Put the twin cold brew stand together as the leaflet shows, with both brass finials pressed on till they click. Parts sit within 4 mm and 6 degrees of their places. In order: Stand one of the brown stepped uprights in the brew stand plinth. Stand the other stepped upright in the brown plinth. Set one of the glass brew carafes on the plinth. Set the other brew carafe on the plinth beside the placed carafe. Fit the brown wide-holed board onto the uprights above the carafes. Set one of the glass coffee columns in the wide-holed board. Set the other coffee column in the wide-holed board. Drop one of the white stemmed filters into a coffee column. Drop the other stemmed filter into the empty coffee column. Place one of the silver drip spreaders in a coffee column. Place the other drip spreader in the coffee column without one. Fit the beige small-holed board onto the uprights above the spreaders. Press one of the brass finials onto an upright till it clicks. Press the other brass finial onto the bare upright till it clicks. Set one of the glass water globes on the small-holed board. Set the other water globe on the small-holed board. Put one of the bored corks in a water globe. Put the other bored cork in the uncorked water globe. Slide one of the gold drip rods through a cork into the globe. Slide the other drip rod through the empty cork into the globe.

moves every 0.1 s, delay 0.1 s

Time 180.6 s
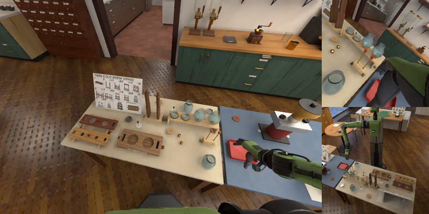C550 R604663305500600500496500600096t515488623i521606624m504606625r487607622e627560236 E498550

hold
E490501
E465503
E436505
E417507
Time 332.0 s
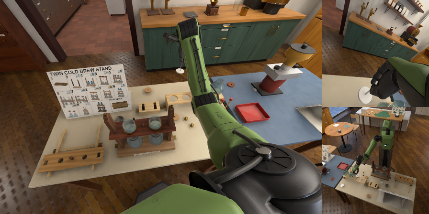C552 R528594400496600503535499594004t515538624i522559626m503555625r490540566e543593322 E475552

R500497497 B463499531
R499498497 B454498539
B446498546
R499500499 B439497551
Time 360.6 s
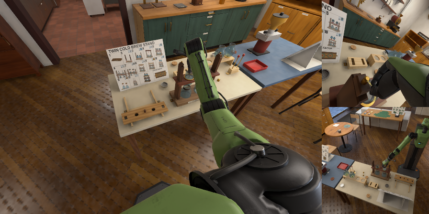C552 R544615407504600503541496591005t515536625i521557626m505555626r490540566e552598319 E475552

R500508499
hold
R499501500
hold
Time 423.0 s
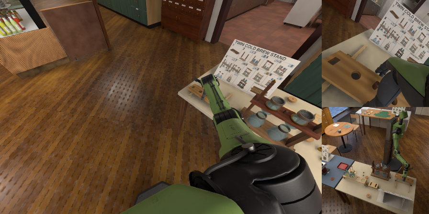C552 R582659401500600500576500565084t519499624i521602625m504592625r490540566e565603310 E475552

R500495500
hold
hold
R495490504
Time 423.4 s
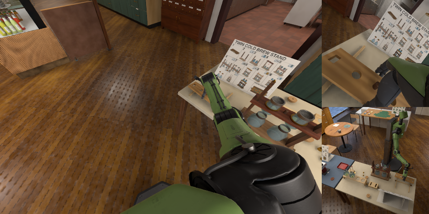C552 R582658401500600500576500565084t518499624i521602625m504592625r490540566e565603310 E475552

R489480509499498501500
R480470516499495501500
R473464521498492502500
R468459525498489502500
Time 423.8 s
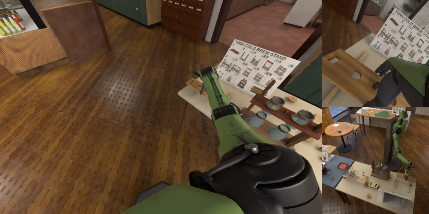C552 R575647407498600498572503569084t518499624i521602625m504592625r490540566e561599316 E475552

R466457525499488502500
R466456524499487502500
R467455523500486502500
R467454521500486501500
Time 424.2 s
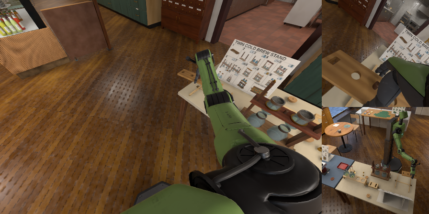C552 R561629417496600496557506582084t518499624i521602625m504592625r490540566e553588325 E475552

R468452519501486501500
R468450517501485500500
R469450515501485500500
R470448513502485500500
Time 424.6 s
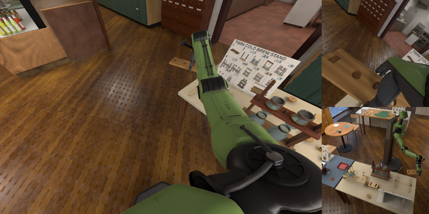C552 R548609424496600496539505592084t518499624i521602625m504592625r490540566e545576331 E475552

R472448511503485499500
R474450508503486499500
R477454506503487499500
R483464504502490499500
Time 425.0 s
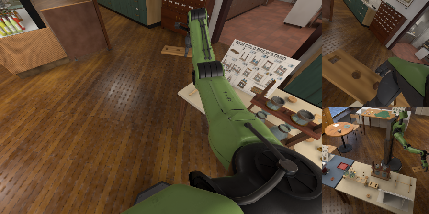C552 R537589428498600499519501598084t518499624i521602625m504592625r490540566e539563335 E475552

R488475503502493499500
R494487501
hold
R500499500
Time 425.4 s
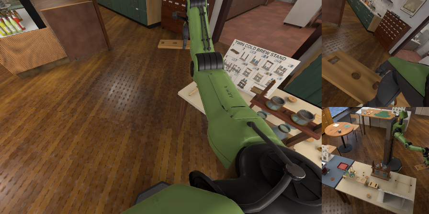C552 R534582429499600501513499599084t518499624i521602625m504592625r490540566e537559335 E475552

R500499500
B500500499
B497500493
B492500481
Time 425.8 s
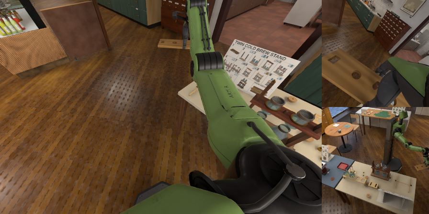C552 R534582429499600501513499599084t518499624i521603625m504592625r490540566e538559335 E475552

B486500467
R504497498 B481501454
B476501443
B472502435
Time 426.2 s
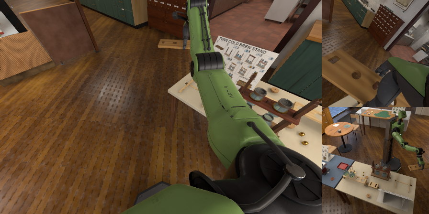C552 R535582429499600501513499599084t518499624i521603625m504592625r490540566e538559335 E475552

R500498498 B470502428
R501498498 B468502424
B467502423
B467502423
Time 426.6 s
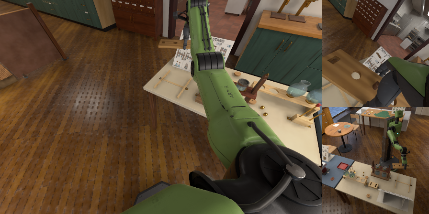C552 R535582429499600501513499599084t518499624i521603625m504592625r490540566e537559335 E475552

B469502426
B472502433
B476502442
B481501454
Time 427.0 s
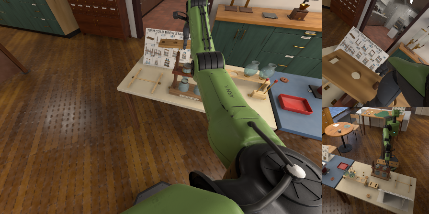C552 R534582429499600501513499599084t518499624i521603625m504592625r490540566e534559337 E475552

R497500500 B485501466
B490501479
B496500491
R498500500
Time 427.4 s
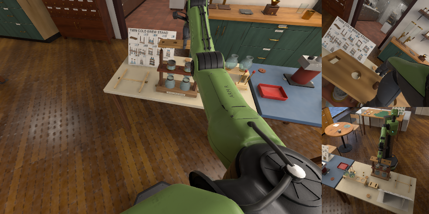C552 R534582429499600501513499599084t518499624i521603625m504592625r490540566e537559336 E475552

hold
hold
hold
hold
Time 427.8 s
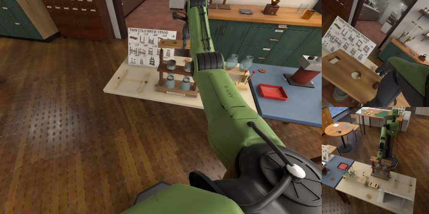C552 R534582429499600501513499599084t518499624i521603625m504592625r490540566e537559335 E475552

hold
R499499500
hold
hold
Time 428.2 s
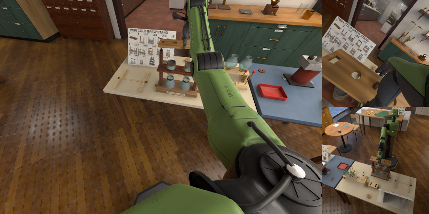C552 R534582429499600501513499599084t518499624i521603625m504592625r490540566e537559335 E475552

R495504500500499500500
R491510501
R492515501
R496514500
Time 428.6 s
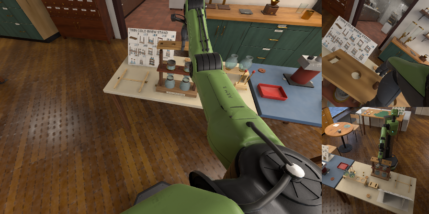C552 R531587429499600501512499599084t518499624i521603625m504592625r490540566e536561335 E475552

R499508500500501500500
hold
R500499499
hold
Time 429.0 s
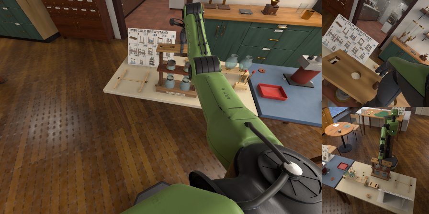C552 R531588429499600501513499599084t518499624i521603625m504592625r490540566e536562335 E475552

hold
R500502500500501501500
R500506500500502501500
R500508499500503501500
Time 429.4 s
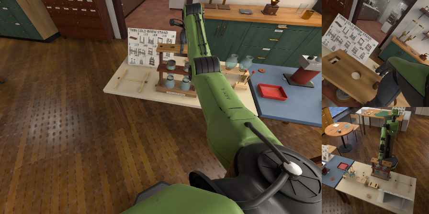C552 R531590429498600501514500599084t518499624i521603625m504592625r490540566e536563335 E475552

R500508499501503501500
R500508499
R500508500
R499508500
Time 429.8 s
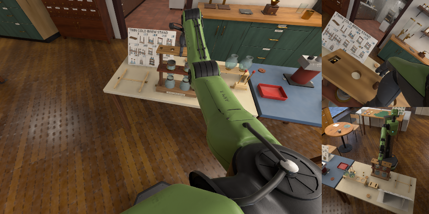C552 R531594429498600502517499599084t518499624i521603625m504592625r490540566e536566334 E475552

R499508499
hold
R500501500500500500500
hold
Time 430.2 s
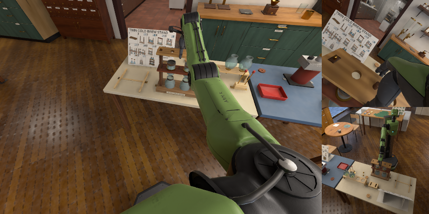C552 R531596429498600501517499599084t518498624i521603625m504592625r490540566e536567334 E475552

hold
R500500499t498503500i500501499m500500501
Rt499501500m500500501
Rt500499500m500501500
Rt500498500i500504499m500500499
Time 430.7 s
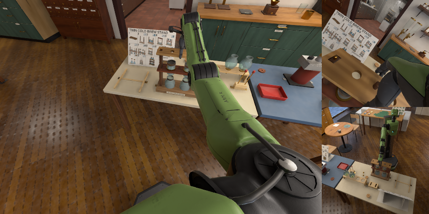C552 R531596429498600501517499599084t518498624i521601626m504594626r490540566e536568334 E475552

Rt500497500m500502499
Rt500496500m500503500
Rt499493500i501503499m501509500
Rt498495500i502502499m502508500
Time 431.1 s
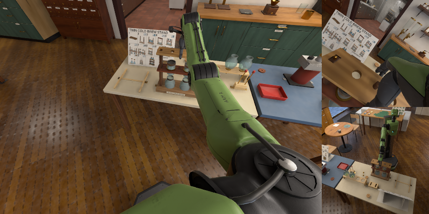C552 R531596429498600501517499599092t518494624i521604625m504597625r490540566e536568334 E475552

Rm502505500
Ri502500500
Rt499501500i501500500m501500500
hold
hold
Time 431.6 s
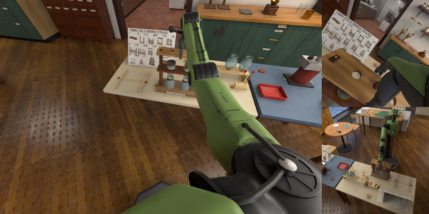C552 R531596429498600501517499599096t516490624i523602626m506603625r490540566e536568334 E475552

hold
R500498500
R500491500500499500500
R499480500500498500500
R499468500500497500500
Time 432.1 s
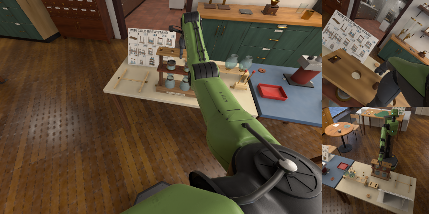C552 R531594429498600501516499599096t515491624i523601626m506603625r490540566e536565334 E475552

R496460498500495500500
R487460490500493498500
R477467481501491496500
R471483473501491495500
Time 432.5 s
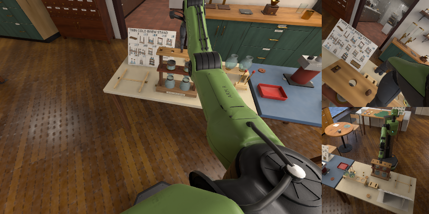C552 R527578427500600502508498600096t515490624i523601626m506603625r490540566e534561335 E475552

R470499467500493495500
R470514463500493496500
R470524462499493497500
R470534464499493498500
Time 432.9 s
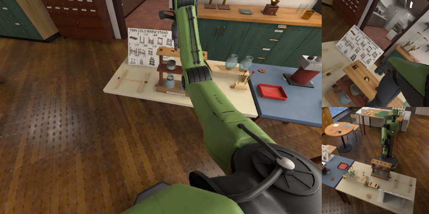C552 R516578413506600504497496600096t515490624i523601626m506603625r490540566e530578331 E475552

R470541467499493498500
R472546471499492499500
R473548474498492499500
R474549476498493500500
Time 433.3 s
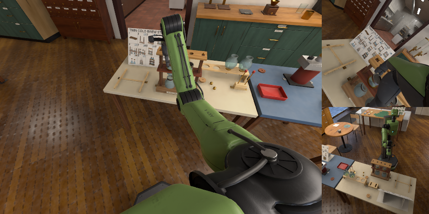C552 R503598398508600504485498599096t515490624i523601626m506603625r490540566e527596321 E475552

R475550477498493501500
R477550478499494502500
R478550478499494502500
R480547479499494502500
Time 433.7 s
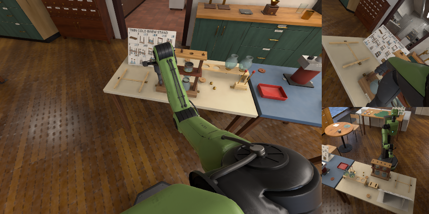C552 R495616390507600503477499597096t515490624i523601626m506603625r490540566e525610309 E475552

R482543481498495502500
R486533485499496502500
R491523489
R495511494
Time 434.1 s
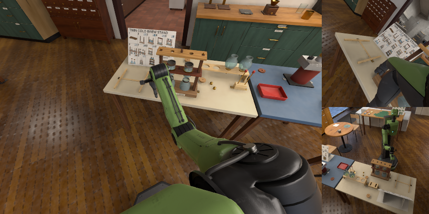C552 R488633383504600502470500595096t515490624i523601626m506603625r490540566e524617300 E475552

hold
R499500500499500500500
hold
hold
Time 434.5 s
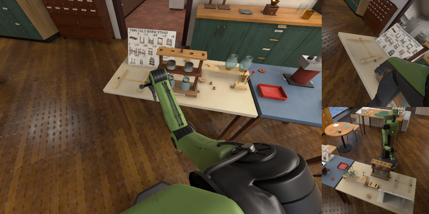C552 R487634382503600501470500595096t515490624i523601626m506603625r490540566e524618300 E475552

hold
B500500494
B500500483
B500500468
R502500500 B500500456
